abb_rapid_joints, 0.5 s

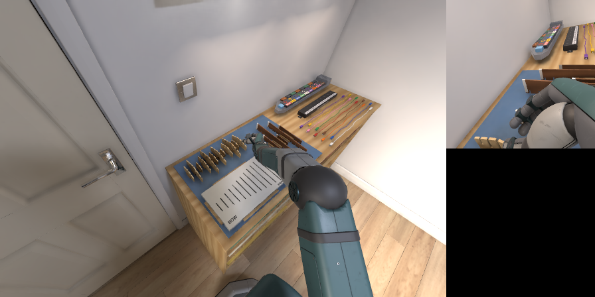R joints -55 56 79 -15 70, 479 660 910, -13 81 -58, 99 10 -7, 14, tips 15 32 124, 21 61 125, 4 62 125. Torso joints 613. Base. Head 52 49. Camera -11 235 1562, 41 52 -75, 78 -62 0
MoveAbsJ [-54.9,56.2,79.3,-15.2,70.3], vmax, fine, tool0;
g_MoveTo 14.2;
Set_thumb [15.1,32.0,124.5];
Set_index [21.1,60.9,125.4];
Set_middle [4.2,61.5,124.9];
Set_torso [612.9];
Set_base [0.0,0.0,0.0];
Set_head [51.5,48.6];

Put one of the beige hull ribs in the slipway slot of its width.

MoveAbsJ [-55.3,58.5,76.7,-14.8,70.5], vmax, fine, tool0;
g_MoveTo 14.0;
Set_thumb [15.1,32.2,124.4];
Set_index [21.1,60.9,125.9];
Set_middle [4.2,61.7,124.6];
